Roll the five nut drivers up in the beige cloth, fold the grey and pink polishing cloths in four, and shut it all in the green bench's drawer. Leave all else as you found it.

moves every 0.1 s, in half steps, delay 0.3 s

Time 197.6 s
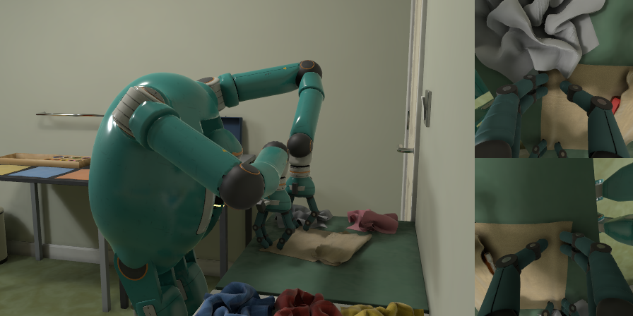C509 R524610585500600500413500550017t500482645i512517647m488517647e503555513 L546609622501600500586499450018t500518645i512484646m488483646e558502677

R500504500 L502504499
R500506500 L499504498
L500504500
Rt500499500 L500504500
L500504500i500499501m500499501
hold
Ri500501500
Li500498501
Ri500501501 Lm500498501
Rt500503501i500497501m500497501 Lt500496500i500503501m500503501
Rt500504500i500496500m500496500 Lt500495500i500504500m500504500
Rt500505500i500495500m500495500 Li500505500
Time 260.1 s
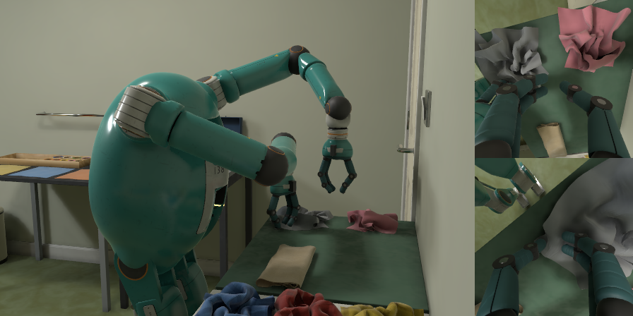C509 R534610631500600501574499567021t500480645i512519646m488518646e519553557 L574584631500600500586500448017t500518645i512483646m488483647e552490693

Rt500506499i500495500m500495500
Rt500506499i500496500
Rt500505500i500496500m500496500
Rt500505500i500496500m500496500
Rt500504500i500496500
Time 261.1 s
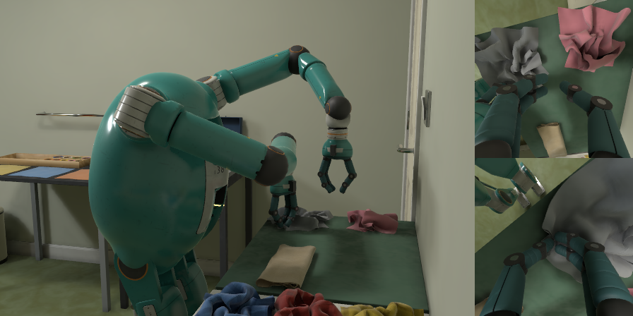C509 R534610631500600501574500567000t500492646i512509647m488508647e519553557 L574584631500600500586500448017t500518645i512483646m488483647e551490693

Ri500496499m500498499
R499506498t500510496i500494497m500494497
Rt500515494i500491496m500491496
Rt500518491i500488494m500488494
hold
R500504500
Rt500517492
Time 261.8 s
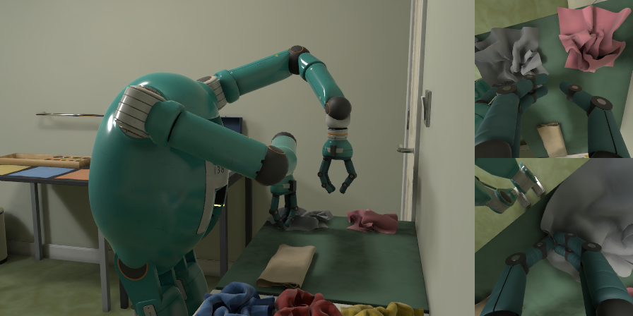C509 R534610631500600501574500567000t500492647i512507647m488507647e519553557 L574584631500600500586500448017t500518645i512483646m488483647e552490693

hold
R500506500
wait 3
R500504500
hold
hold
R500506500
hold
hold
R500504500
hold
hold
R499496498 L500494500499500498500
R499490496
R500482494m500488495
R498476490
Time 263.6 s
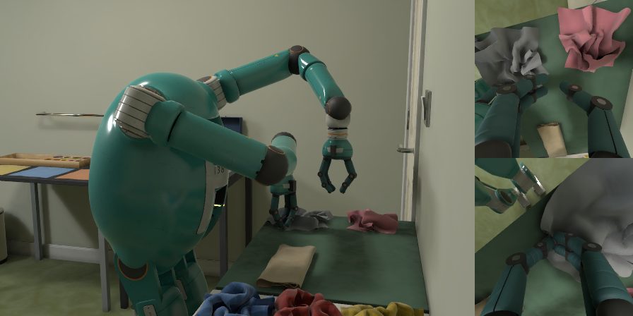C509 R534610631500600500574500567000t500493647i512507647m488507647e520553557 L574584631500600500586500448017t500518645i512483646m488483647e551490694

R497476482500496500500
R497480475500492500500
R497484471500490500500 L500502500
R496486467500490500500
R496488467500490500500
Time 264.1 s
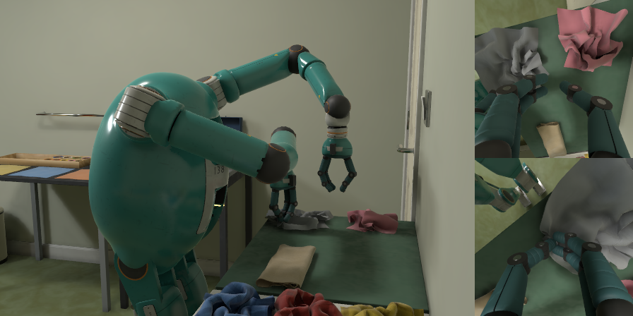C509 R534605629500600500574500568000t500495646i512507647m488504646e520551555 L574583631501600499586499448017t500518645i512483646m488483647e551490694

R496488467498490501500
R495488465498490501500
R496488467501490502500
R497488469501490502500
R497490471500490500500
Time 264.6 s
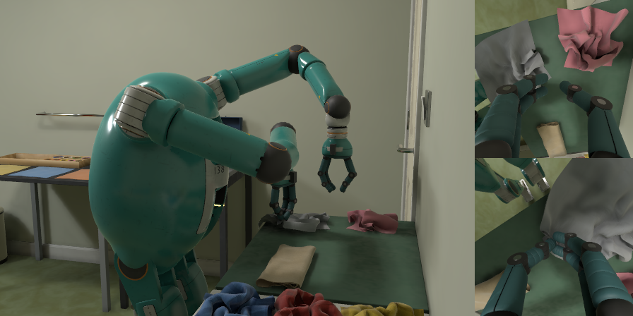C509 R532601619500600500566500575000t500495646i512507647m488504646e520548545 L574583631501600499586499448017t500518645i512483646m488483647e551490694

R498492477498492501500
R498494484498494501500
R499496492
hold
R500500500
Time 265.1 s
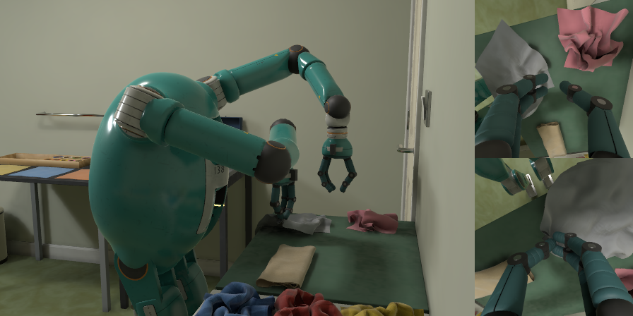C509 R532598612500600500560500580000t500495646i512507647m488503646e519547538 L574583631501600499586499448017t500518645i512483646m488483647e551490694

hold
hold
hold
Lt500501500i500499500m500499500
L499500498500504500500t500507500i500493500m500493500
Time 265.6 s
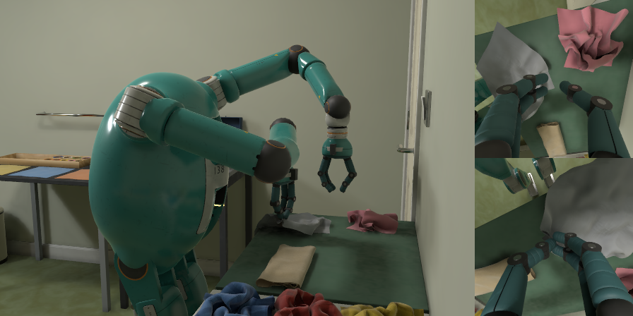C509 R532598611500600500559500581000t500495646i512507647m488503646e519547538 L574583631501600499586499448017t500518645i512483646m488483647e551490694

L497502497500508500500
L493508494500512500500
L491512493500516500500
L489514494500518500500
L488516492502520499500
L488518492502522499500
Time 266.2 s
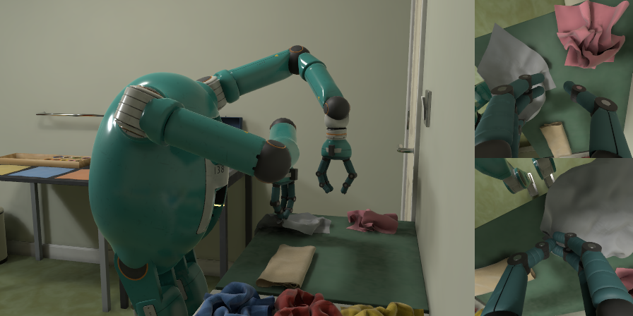C509 R532598611500600500559500581000t500495646i512507647m488503646e519547538 L573585630501600499581499441031t500524645i512477647m488477647e552491693

L488518492500522500500
L488520492500522500500
L487518490500522500500
L487518490500522500500
L488518492500522500500
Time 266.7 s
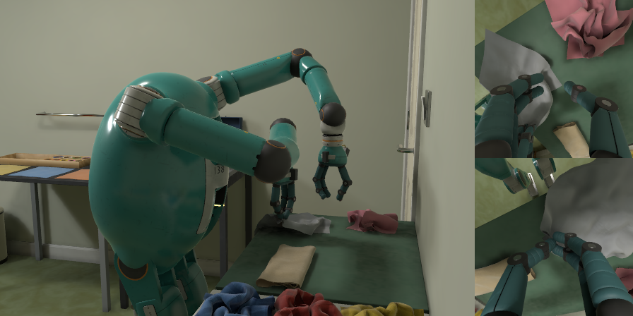C509 R532598611500600500559500581000t500495646i512507647m488503646e519547538 L570590628501600500567499426031t500525645i512476647m488476647e553493691

L488518492500522500500
L488518492500520500500
L488518492500520500500
L488518492501520502500
L491520493501520502500
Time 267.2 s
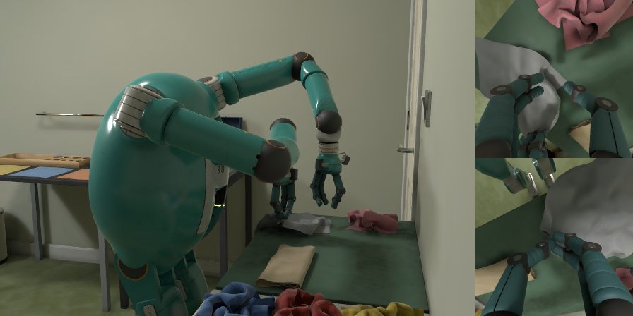C509 R532598611500600500559500581000t500495646i512507647m488503646e519547538 L566594626501600500551499414031t500525645i512476647m488476647e555496688

L493522494500516500500e503506486
L497518497499512498500e504504488
L497512499500510500500
L497510499500506500500
hold
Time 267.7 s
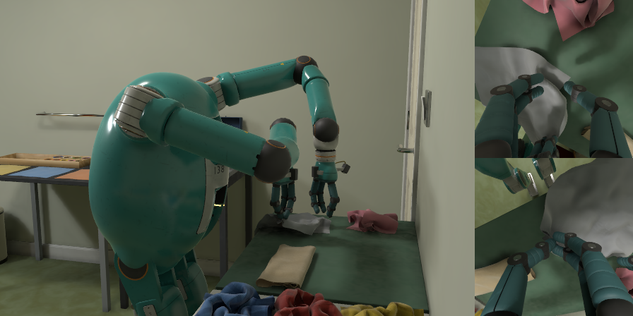C509 R532597611500600500559500581000t500495646i512507647m488503646e519547538 L564599624500600500537500407031t500525645i512476647m488476647e556498686

hold
hold
hold
hold
hold
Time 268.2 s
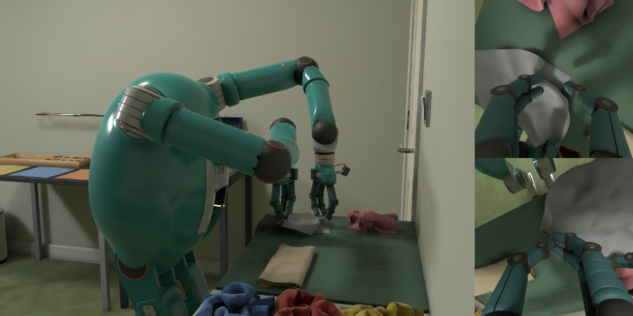C509 R532598611500600500559500581000t500495646i512507647m488503646e519547538 L564601624501600500534499406031t500525645i512476647m488476647e556499685

L500502500
hold
hold
hold
L501500502500504500500
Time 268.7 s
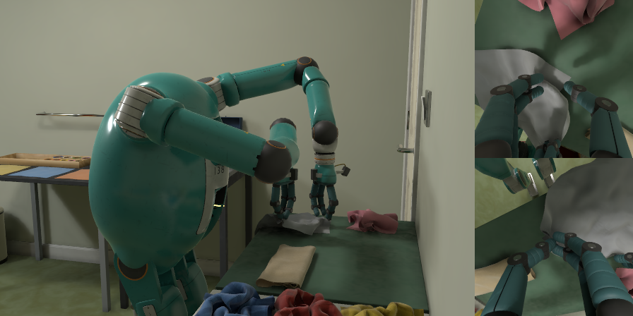C509 R532598611500600500559500581000t500495646i512507647m488503646e519547538 L564601624501600500534499406031t500525645i512476647m488476647e556499685

L501502502500508500500
L503504501501510502500
L503504501501512502500
L503504501502514499500
L503506501502514499500
L503506501500516500500
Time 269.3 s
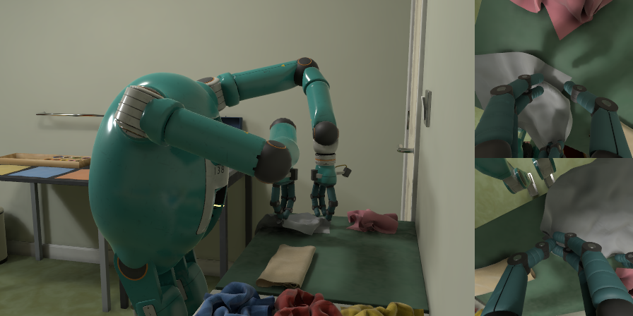C509 R532598611500600500559500581000t500495646i512507647m488503646e519547538 L564602624500600500527500404031t500525645i512476647m488476647e557500685

L503506503500518500500
L505506502500518500500
L503506501500516500500
L503506501500516500500
L503506501500516500500
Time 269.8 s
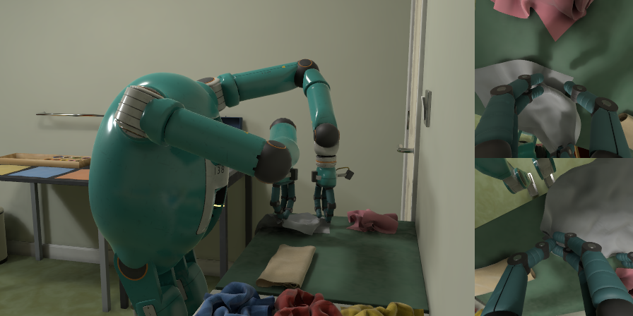C509 R532598611500600500559500581000t500495646i512507647m488503646e519547538 L565603625500600500512500401031t500525645i512476647m488476647e557502685

L503506501500516500500
L503506501500516500500
L501512502500514500500
L501516502500512500500
L499520503500508500500
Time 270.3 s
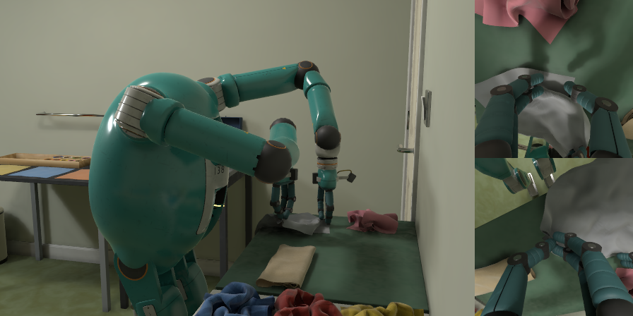C509 R532598611500600500559500581000t500495646i512507647m488503646e519547538 L566605625500600500496500400031t500525645i512476647m488476647e557503685

L498520501500506500500
L498514501
L500504500
hold
hold
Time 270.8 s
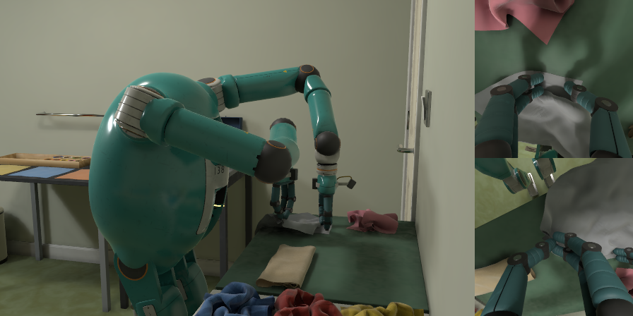C509 R532598611500600500559500581000t500495646i512507647m488503646e519547538 L566609625500600500489500401031t500525645i512476647m488476647e558506684

hold
L500502500
L500504500
L500506500
L500506500
L500506500
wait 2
Lt500496500i500504500m500504500
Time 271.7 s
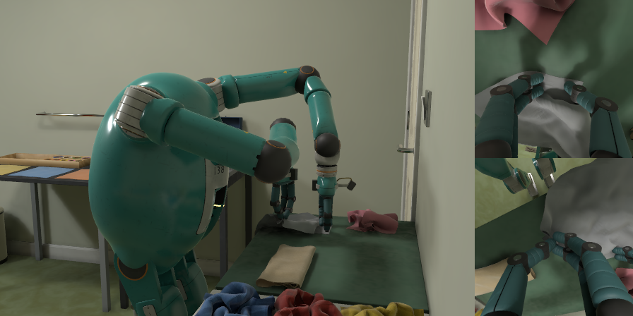C509 R532598611500600500559500581000t500495646i512507647m488503646e519547538 L566610625500600500489500401031t500524645i512476646m488476646e558506684

L500504500
Li500504500m500504500
Lt500496500i500504500m500504500
Li500504500m500504500
Lt500496500i500504500m500504500
Li500504500m500504500
Lt500497501i500504501m500504501
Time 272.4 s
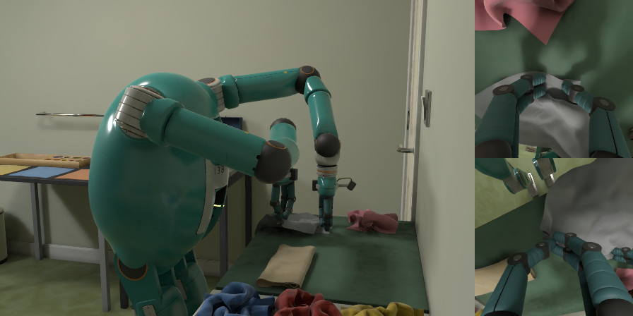C509 R532598611500600500559500581000t500495646i512507647m488503646e519547538 L566610625500600500489500401022t500520645i512481646m488481646e558506684

Lt500497501i500504501
Lt500496500i500505500m500504500
Lt500495500i500506500m500506500
Lt500495500i500506500
Lt500495500i500505500m500505500
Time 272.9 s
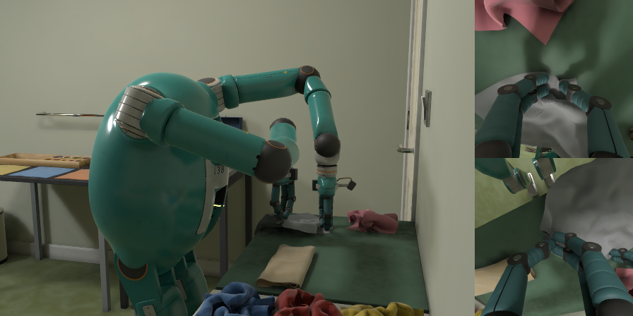C509 R532598611500600500559500581000t500495646i512507647m488503646e519547538 L566610625500600500489500401013t500516646i512485647m488486647e558506684

Lt500495500i500505500m500505500
Lt500495500i500506500m500505500
Lt500495500m500505500
Lt500495500i500506500m500506500
Lt500500499i500502499m500506499
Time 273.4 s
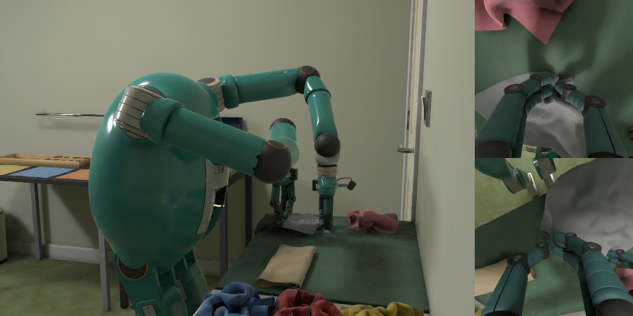C509 R532598611500600500559500581000t500495646i512507647m488503646e519547538 L566610625500600500489500401000t500510645i512492647m488492647e558506684

Lt500494497i500507497m500504498
L499504503t500488495i500511496m500508496
Lt500484493i500513495m500510495
L500504500i500513494
hold
hold
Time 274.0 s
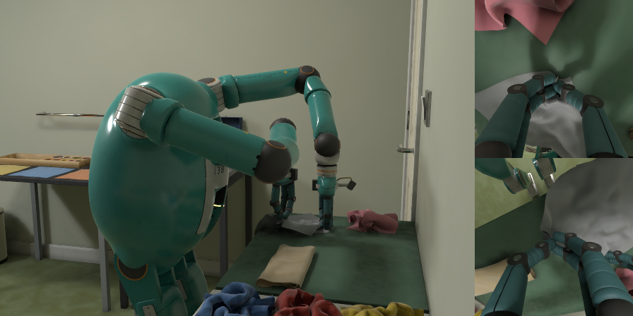C509 R532598611500600500559500581000t500495646i512507647m488503646e519547538 L566610625500600500489500401000t500508646i512495648m488498646e558506684

hold
hold
L501506502
hold
hold
hold
hold
hold
L500504500
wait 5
R501494497502498499500 L501496502500498500500
R503488497502494499500 L501486504500494500500
R503484497500492500500 L501476504500492500500
R503482497500490500500 L501472502501492502500
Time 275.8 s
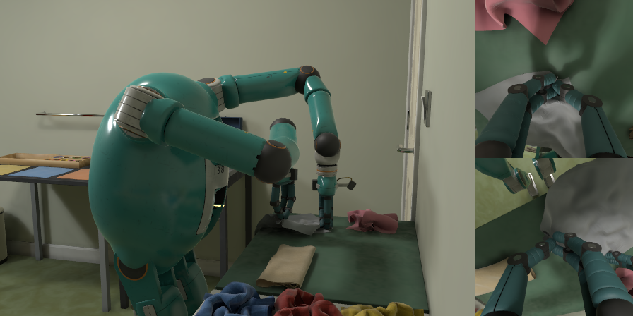C509 R532597611500600500559500581000t500495646i512507647m488503646e519547537 L566610625500600500489500401000t500507646i512495647m488500646e558506685

R503480497500490500500 L501468504501492502500
R505480496500490500500 L503466503500490500500
R507478495500488500500 L503464503500488500500
R506478493500486500500 L501464504500486500500
R508478493500484500500e503472492 L501468504500484500500
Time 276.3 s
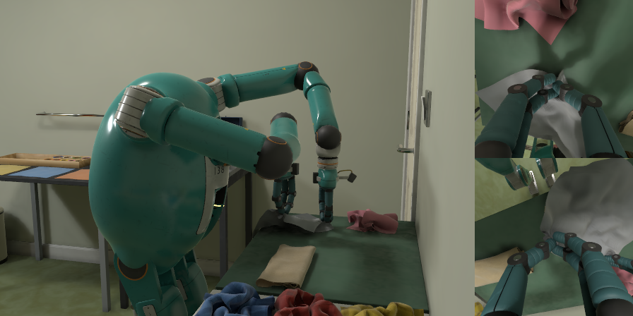C509 R532593610500600500552500585000t500495646i512507647m488503646e520543537 L566602626500600500497500400000t500506646i512495647m488502645e556501687

R510480492499484498500e505462491 L504474505500484500500
R513480490499484498500e505456491 L505476507499482498500
R512482491497482499500e505466491 L505478507497480499500
R513480490497482499500 L505478507497480499500
R513480490499482498500 L506478509499478498500
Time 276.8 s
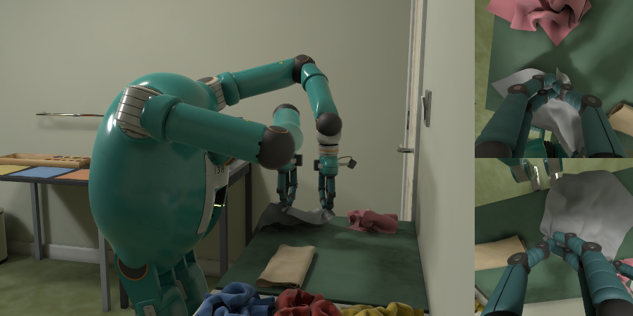C509 R535587608502600500540499592000t500496646i512507647m488503646e521535535 L567594627501600500511500401000t500506646i512495647m488502645e554496690

R513478490499480498500 L505476507499478498500
R512478491499480498500 L505476507497480499500
R513480490499482496500 L504478509497480499500
R513480490499482496500 L505476507499478498500e490480508
R513478490497480499500 L505476507499478498500e490478506
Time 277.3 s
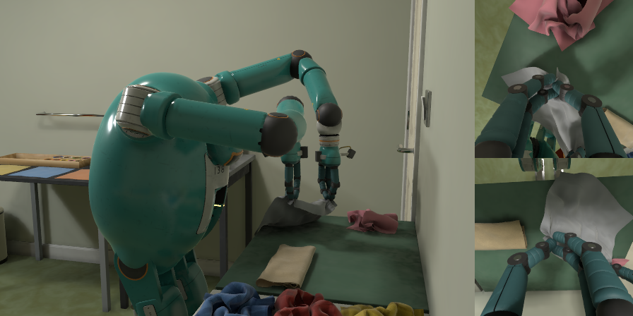C509 R539581606503600499523500597000t500496646i512506647m488503646e522530533 L569587629502600499530498405000t500506646i512495647m488502645e552493694

R513478490497480499500 L505476507499480496500
R513480490499480498500 L505478507499480498500
R513480490499482498500 L505476507497480499500
R513480490499482496500 L505476507497478499500
R513478490497482497500 L505476507499478498500
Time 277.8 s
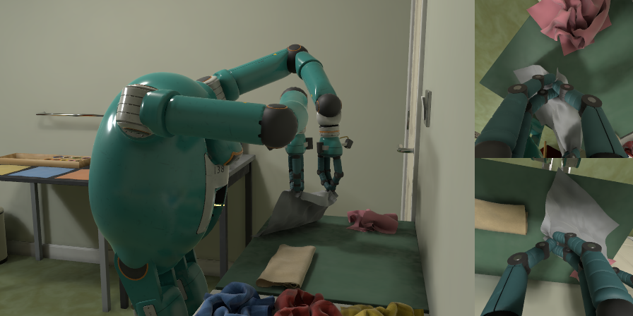C509 R542576603506600498507502600000t500496646i512506647m488503646e522526532 L570581631505600498547496412000t500506646i512495647m488502645e550489696

R513478490497482499500 L505478507499480498500
R516478492497480499500 L506476509499480496500
R517478493497480497500 L505476507497478497500
R517478493497482497500 L504476505497478497500
R518478491497482497500 L504474505497480497500
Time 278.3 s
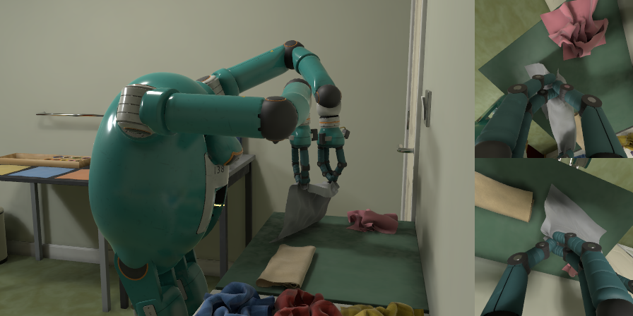C509 R546570600508600497488504599000t500496646i512506647m488503646e521521530 L571574633507600497565493424000t500506646i512495647m488502645e547485700

R518478491497482497500 L504472505495480498500
R518478491497482497500 L504474505495480498500
R517478493497482497500 L505474507497480497500
R517478493497480497500 L504472505497480497500
R519478493497482497500e497466499 L504474505495480498500
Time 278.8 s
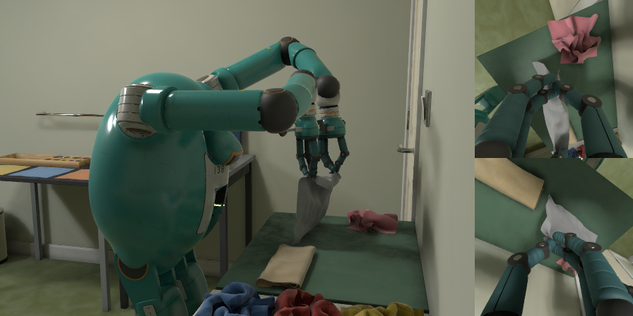C509 R551564598512599496471507595000t500496646i512506647m488503646e521517530 L572567634511599495578489439000t500506646i512495647m488502645e544482703

R518478491497482497500e497454497 L504474505495480498500
R516478492495482498500e497464497 L504474505497480497500e487484505
R514480492497482499500i500489495 L504478505497480497500
R517480493497484499500 L505476502497482497500
R515482494497486497500 L504478505497484499500
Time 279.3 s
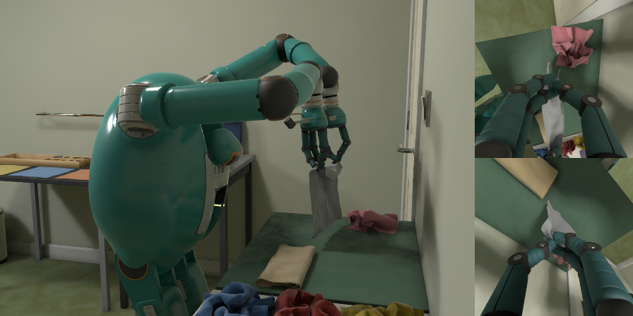C509 R556558596515599495454512588000t500496646i512506647m488503646e521508530 L574560636514599494588485455000t500506646i512495647m488502645e541479706

R513484495497486497500 L504480505497484499500
R512484493497488499500 L503482503497486499500
R510486494497488499500 L503484501497488497500
R509488494497490499500 L503486503497488497500
R509490496499492498500 L501488504497490499500
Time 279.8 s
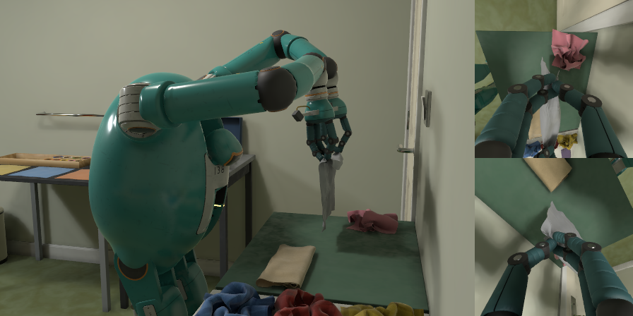C509 R560553594518598494443515580000t500496646i512506647m488504646e520506530 L575554637517598494594482470000t500506646i512495647m488502645e539476708

R507490497499492498500 L503488503499492498500
R507492497499492498500 L503490501499492498500
hold
hold
L501500502
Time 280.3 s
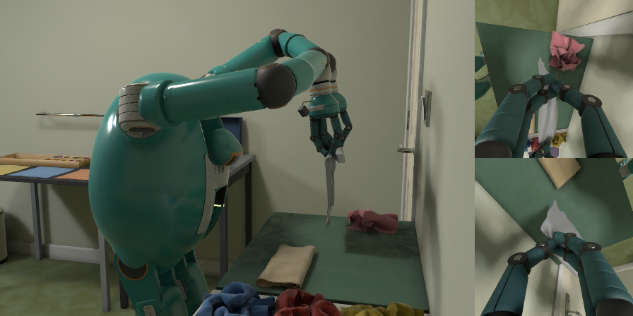C509 R563550593520598494436517575000t500496646i512506647m488504646e520504529 L576551637520598494596479480000t500506646i512495647m488502645e537475709

hold
hold
hold
hold
R501502497
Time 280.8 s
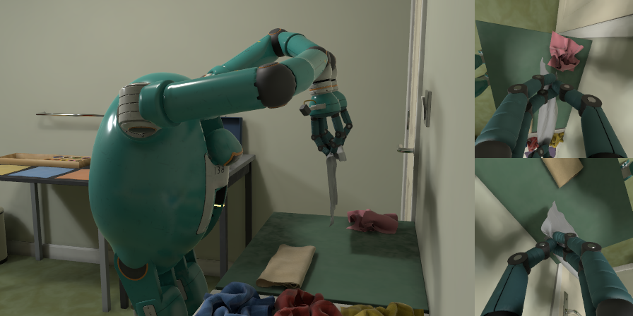C509 R563549593520598495435517574000t500496646i512506647m488504646e520504529 L576550638520598494596479481000t500506646i512495647m488502645e537475709

hold
hold
hold
hold
hold
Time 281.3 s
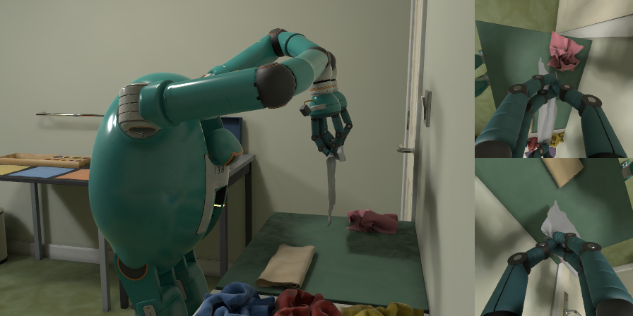C509 R563550593520598495435517574000t500496646i512506647m488504646e520505529 L576550638520598494596479481000t500506646i512495647m488502645e537475709

hold
hold
hold
hold
R501506504498500501500 L503504503
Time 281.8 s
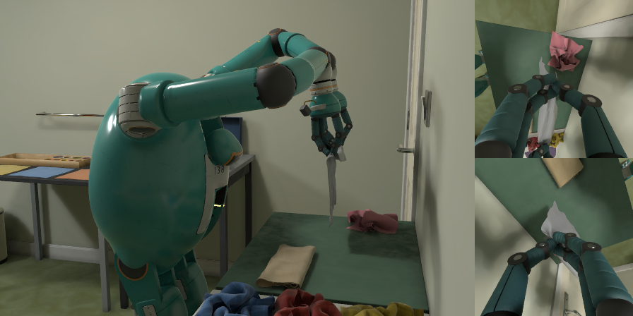C509 R563550593520598495435517574000t500496646i512506647m488504646e520505529 L576550638520598494596479481000t500506646i512495647m488502645e537475709

R503510507 L506510504501500502500
R506514509 L509514507
R507516508501500502500 L509516507501500502500
R507520508 L510518509501500502500
R508522510501500502500 L512520508501500502500
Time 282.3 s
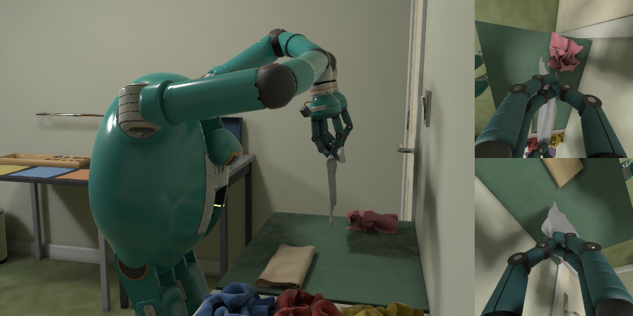C509 R564551594520598494435518574000t500496646i512506647m488504646e521505531 L576552638519598494596480481000t500506646i512495647m488502645e538476709

R508524514501500502500 L513524510501498502500
R508524514501500502500 L513526510501498504500
R505526513501500502500 L508526510
R501528513501500504500 L499528509501500502500e502504499
R491530510 L487528510501500504500
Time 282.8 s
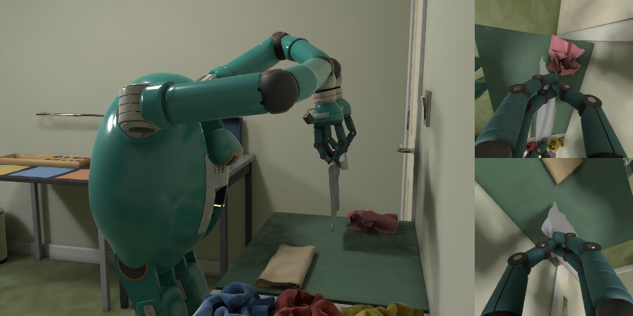C509 R566557597518598494435516574000t500496646i512506647m488504646e522509534 L579557641517598495597482481000t500506646i512495647m488502645e540479709

R480530508501500502500 L478528509
R475532508500500504500 L475532508501500504500
R477530507500500504500 L475528508501500504500
R477530507501500504500 L475528508501500504500
R475530508501500504500 L473530508501500504500
